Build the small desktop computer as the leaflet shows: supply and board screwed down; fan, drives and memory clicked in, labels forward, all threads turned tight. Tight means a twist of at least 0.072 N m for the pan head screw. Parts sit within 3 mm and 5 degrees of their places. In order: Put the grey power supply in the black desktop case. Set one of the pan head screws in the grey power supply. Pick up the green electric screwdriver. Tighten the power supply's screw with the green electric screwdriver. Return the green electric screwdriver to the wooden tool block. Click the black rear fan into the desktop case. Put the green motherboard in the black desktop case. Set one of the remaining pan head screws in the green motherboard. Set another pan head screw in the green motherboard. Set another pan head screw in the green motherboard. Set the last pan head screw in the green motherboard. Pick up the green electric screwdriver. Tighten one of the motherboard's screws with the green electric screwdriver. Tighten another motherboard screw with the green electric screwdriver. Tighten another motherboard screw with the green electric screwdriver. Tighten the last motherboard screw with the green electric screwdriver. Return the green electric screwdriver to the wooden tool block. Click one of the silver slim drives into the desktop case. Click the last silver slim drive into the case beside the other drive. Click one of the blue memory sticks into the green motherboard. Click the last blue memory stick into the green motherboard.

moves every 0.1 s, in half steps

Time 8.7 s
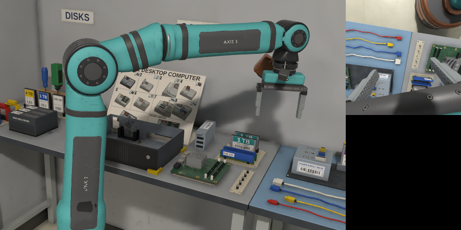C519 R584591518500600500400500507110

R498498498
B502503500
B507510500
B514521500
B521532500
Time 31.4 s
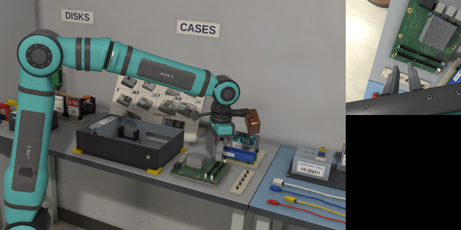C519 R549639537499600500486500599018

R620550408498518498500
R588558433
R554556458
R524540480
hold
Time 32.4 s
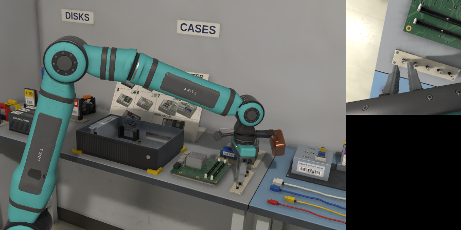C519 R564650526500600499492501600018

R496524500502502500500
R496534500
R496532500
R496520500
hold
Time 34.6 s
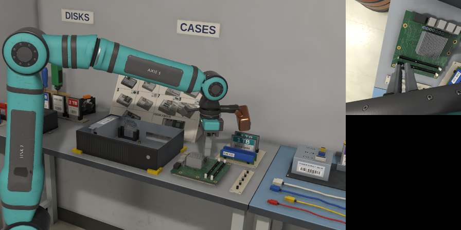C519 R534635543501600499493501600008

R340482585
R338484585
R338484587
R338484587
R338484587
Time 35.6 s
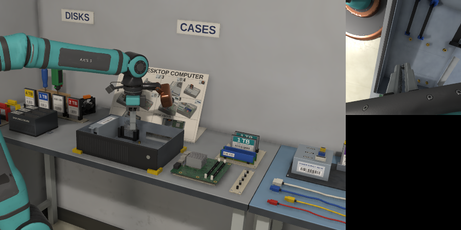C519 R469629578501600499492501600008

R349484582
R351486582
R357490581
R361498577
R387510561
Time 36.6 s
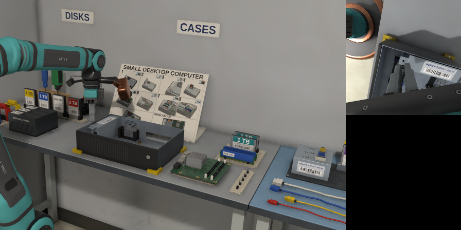C519 R431631599500600499492501600008

hold
R500510500
R500522500
R500530500502502500500
R500528498
R500522498
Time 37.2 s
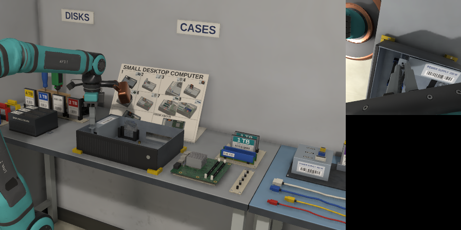C519 R432635599500600500493500600008

R500518498
R500512498
hold
hold
hold
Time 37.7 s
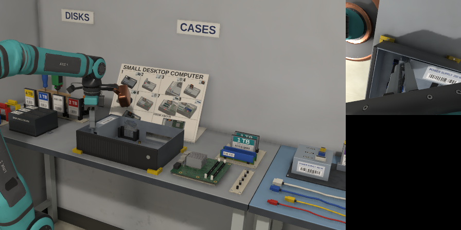C519 R432638599500600500493500600008

R500500498500500500510
R500500498500500500505
hold
hold
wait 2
R498476498
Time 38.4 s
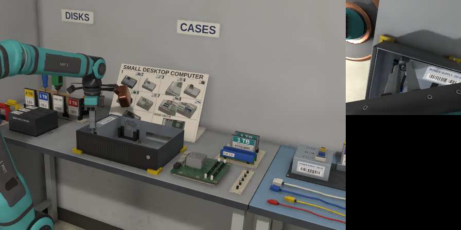C519 R432638599500600500493500600013

R498454504
R486434523
R472428548500502500540
R451432586500506500540
R434438617500512500540
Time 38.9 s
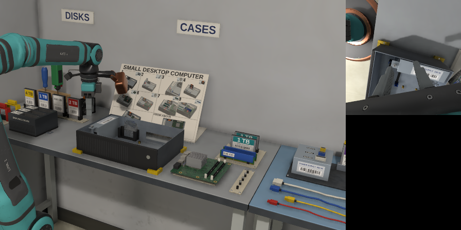C519 R427625608500600500495500600053

R422446642500518500521
R415450652500522502500
R413454655500524502500
R411454655500524502500
R411454655500526502500
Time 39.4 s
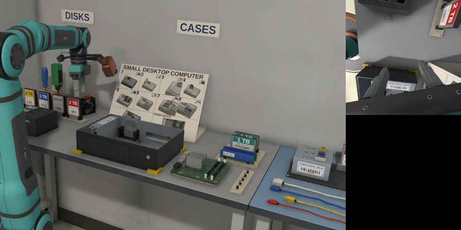C519 R410616638500600499510501600063

R411454655502526500500
R411454655502526500500
R413454655502526500500
R413454655500526502500
R413454655500526502500
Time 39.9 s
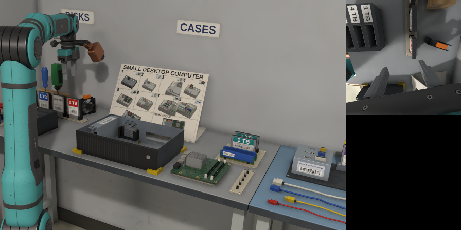C519 R392606670501600499528501596063

R413454655500524502500
R413454655502524502500
R413454655502524502500
R415456654502522502500
R420462648500518500500
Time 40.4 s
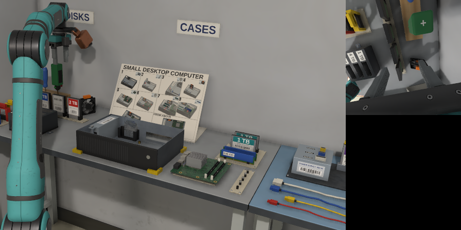C519 R374597702500600499543501590063

R427474634500512500500
R443496604
R462512569502504502500
R483516535
hold
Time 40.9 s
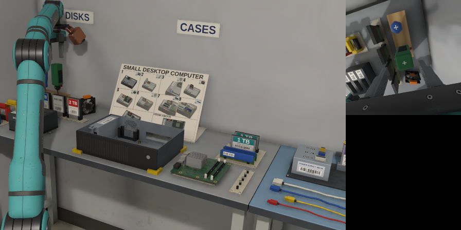C519 R364597719500600499548501588063

hold
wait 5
R504496498
hold
hold
R504516496
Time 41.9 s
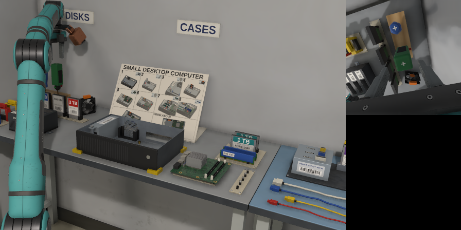C519 R364597720500600500548501588063

R504538496
R504562496
R504574496
R502582498
R502584498
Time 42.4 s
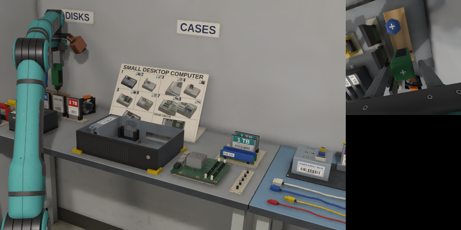C519 R365609719500600499548501588063

R500576498
R502562498
R502538496
R502518498
hold
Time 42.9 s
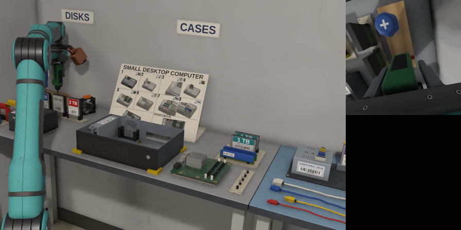C519 R365621719500600499548501588063

R500498498500498500460
R500498498500498500460
R500498498500500500460
R502498498500500500490
R502498498500500500490
R502498498502500500490
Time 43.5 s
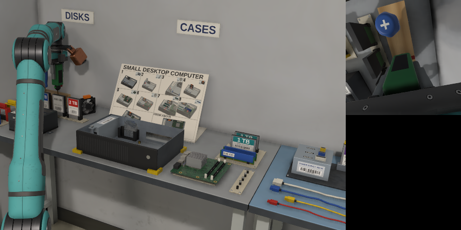C519 R365622719500600499547501588042

hold
hold
hold
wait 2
R502478498
R502454498
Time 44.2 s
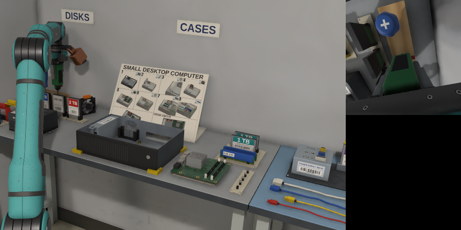C519 R365621719499600499547501588042

R502414498
R502382496
R505370492
R507376485500500500500
R524398456
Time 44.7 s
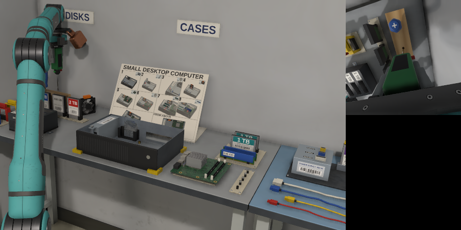C519 R365599718500600500547500588042

R542418423
R561442387
R575458364
R580476352
R583486348
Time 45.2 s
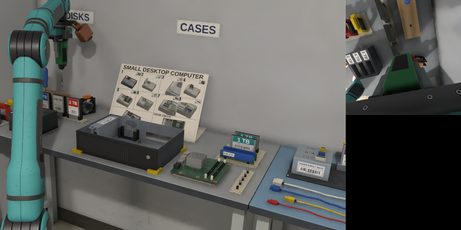C519 R378590695499600500547500588042

R583492346
R583494346
R583494346
R583492346
R583492346
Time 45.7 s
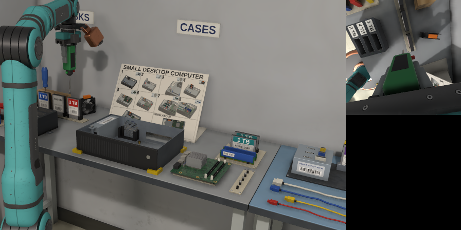C519 R395589664499600500547500588042

R583492346
R583492346
R583492346
R583492346
R583492346
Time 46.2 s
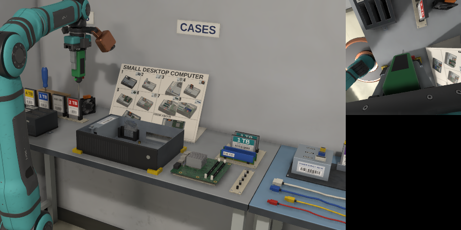C519 R412589633499600500547500588042

R583494346
R581494348
R576502358
R569508373
R552520404
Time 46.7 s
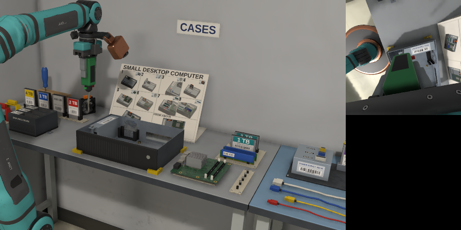C519 R428590604499600500547500588042

R535526437
R519522467
hold
hold
hold
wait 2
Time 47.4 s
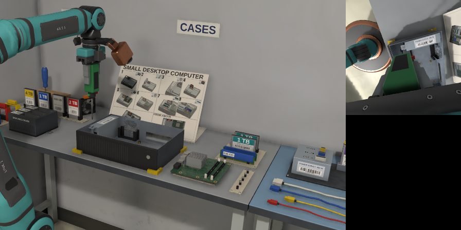C519 R431594599500600500547501588042

hold
R498496496
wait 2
R498512498
R498528500
R498540500502500500500
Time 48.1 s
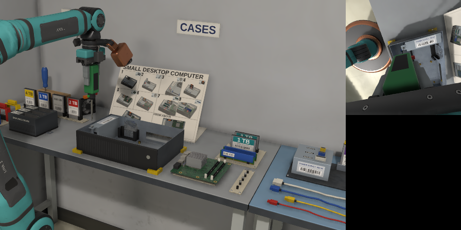C519 R431596599500600499547501588042

R498538498
R498532498
R500526498
R500518498
hold
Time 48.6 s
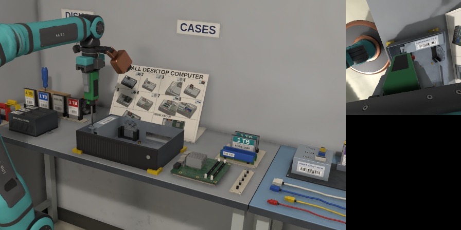C519 R431601599500600501547499588042

hold
hold
hold
hold
hold
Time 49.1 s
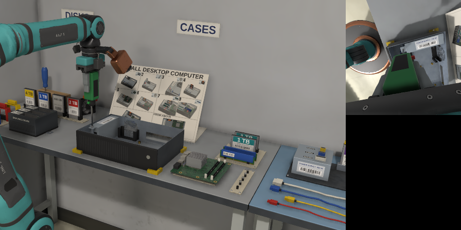C519 R431601598500600501547499588042

hold
hold
hold
hold
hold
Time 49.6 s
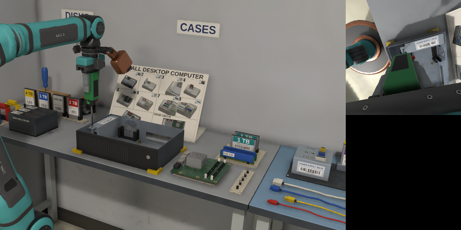C519 R431601598500600501547499588042

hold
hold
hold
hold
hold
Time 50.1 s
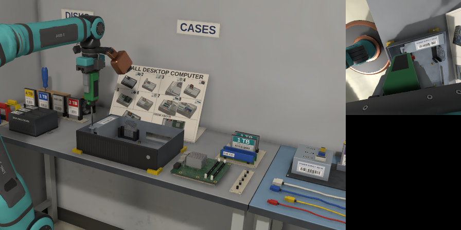C519 R431602599500600501547499588042

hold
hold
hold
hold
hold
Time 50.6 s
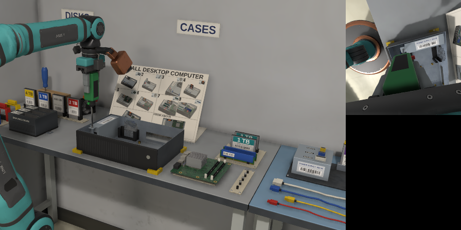C519 R431602599500600501547499588042

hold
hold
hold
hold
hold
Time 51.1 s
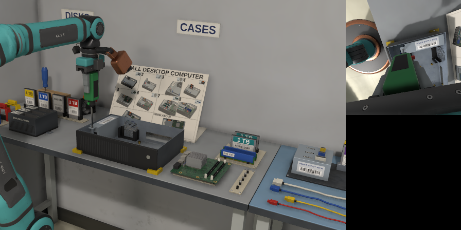C519 R431602599500600501546499589042

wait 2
R500502498
R500496498
R500494500498498502500
R500494498498492500500
R498490498500488500500
R498484498500488500500
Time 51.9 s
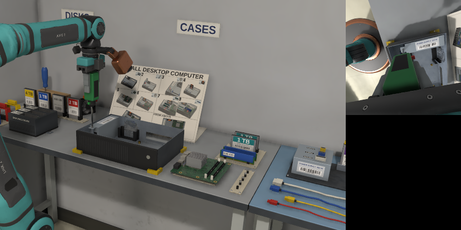C519 R431602599500600500543500590042

R498466498
R498452504
R488446521
R472448546
R451462584
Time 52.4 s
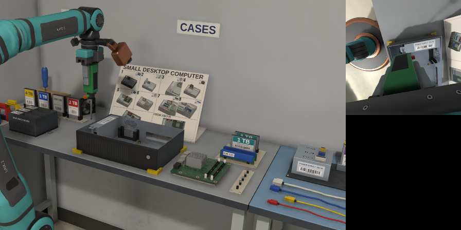C519 R430594601500600500540500592042

R434474617
R422488642500502502500
R415496652
R413500655502504502500
R413500655502504502500
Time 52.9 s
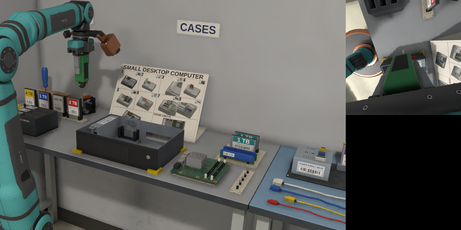C519 R415591629500600499541500591042

R413500655
R413500655500504502500
R411500655
R411500655500504500500
R413500655502504500500
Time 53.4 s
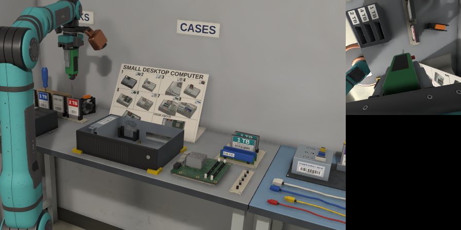C519 R397591660500600499543501590042

R413500657502504500500
R413500657502504502500
R413502657
R415502656500504502500
R415502654
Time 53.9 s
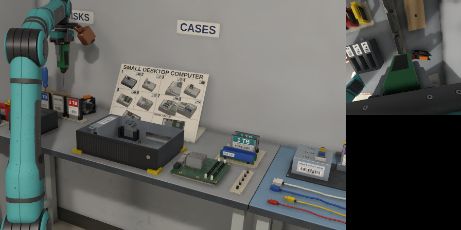C519 R379592692500600499546501589042

R420508646
R427516632502502500500
R446526598
R465530563
R484524529
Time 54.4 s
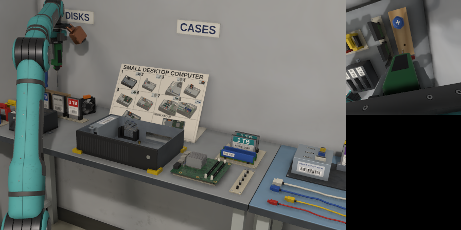C519 R365596717500600499547500588042

hold
hold
R502496498
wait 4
R504494498
hold
hold
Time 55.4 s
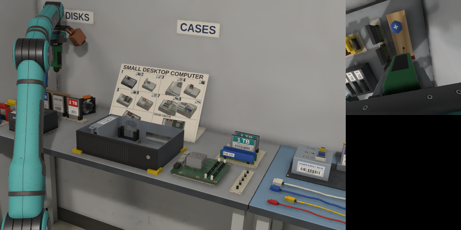C519 R364598719500600500547500588042

R504514498
R504532498
R504550498
R502560498
R502570498
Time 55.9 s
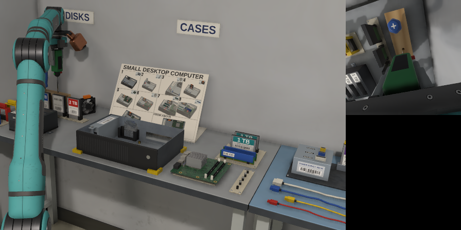C519 R365605719500600500547500588042

R500580498
R502576498
R502564496
R502540496
hold
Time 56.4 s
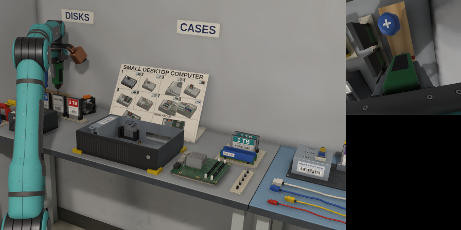C519 R365621719499600500547500588042

hold
hold
hold
R502496498500500500516
hold
hold
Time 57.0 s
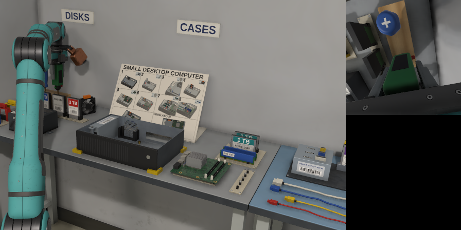C519 R365621719499600500547500588058

hold
hold
hold
R500478498
R500454498
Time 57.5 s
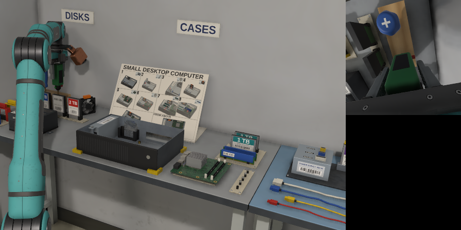C519 R365620719499600500547500588058

R500418498
R502392498
R502384498
R504392496
R515424491500502500500
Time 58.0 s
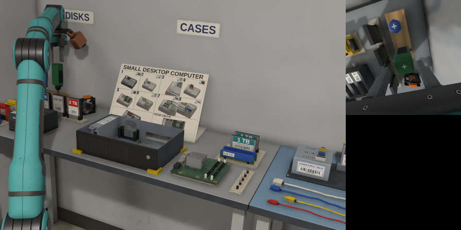C519 R365600719500600500547500588058

R532458483500504500496
R559500469500510500500
R582534457500516500500
R603564446500522500500
R615582439500526500500
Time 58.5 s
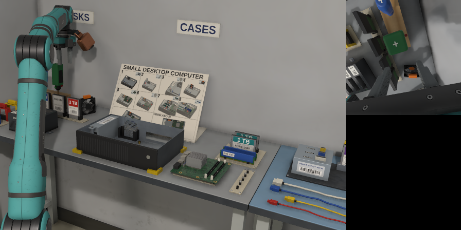C519 R379604712499600500555500583054

R622594438500530500500
R622598436500530500500
R611596441498526498500
R595592448498522498500
R567580463
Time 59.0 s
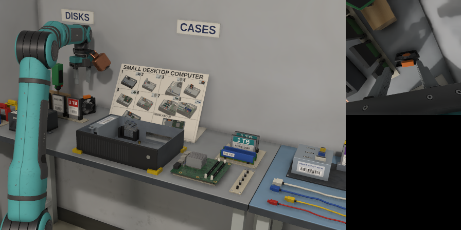C519 R401624701499600500570501572054

R542562477
R521538488
hold
hold
hold
hold
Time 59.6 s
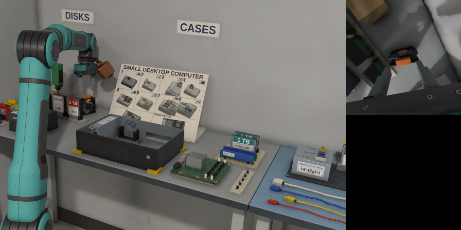C519 R405630699500600499571500571054

hold
hold
R498498500
R496498500
hold
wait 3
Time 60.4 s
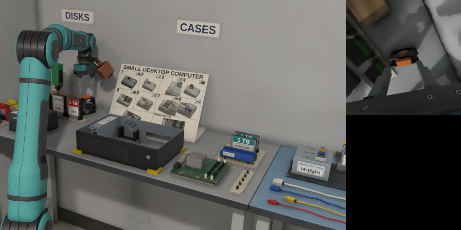C519 R405630699500600499571500571054

R502514498502502500500
R502532498
R502546498
R502546498
R500532498
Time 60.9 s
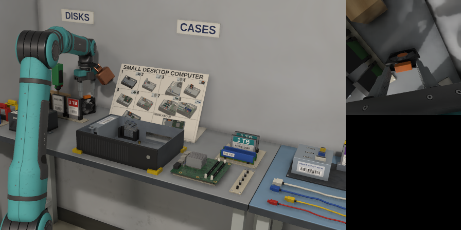C519 R405638699500600500572500570054

hold
hold
R500498498500500500460
R500498500500500500460
R500498500500500500460
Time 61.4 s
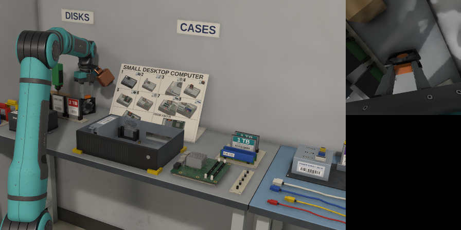C519 R405639699500600500572500570035

R500498500500500500490
R500498498500500500490
R500498498500500500490
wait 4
R500478498
R500454498
R500414498
